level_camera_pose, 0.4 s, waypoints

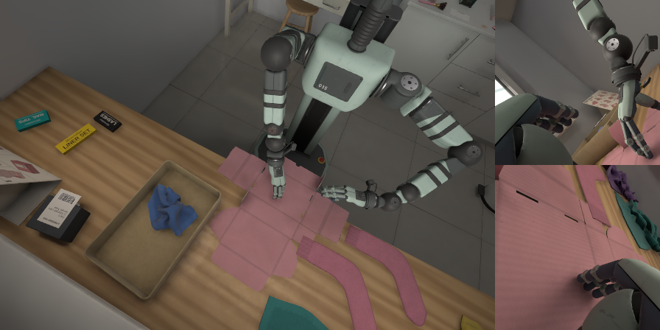R 218 910 376, 0 100 0, 23 0 -97, 81, tips 12 -10 103, 18 89 104, 3 90 105, -11 90 102. L 385 806 304, -74 67 9, 66 74 -9, 81, tips 12 11 103, 18 -88 105, 3 -89 105, -11 -90 103. Base. Camera 1664, 10 89 45, 99 -11 0
R555727344500600500523500403081t500500500i500500500m500500500r500500500 L596702326426567509566574491081t500500500i500500500m500500500r500500500 B500500500

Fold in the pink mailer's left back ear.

R555729344492599489524492403081t500501501i500501500m500503501 L591703301422563500563578499081t500499501i500499500m501500501
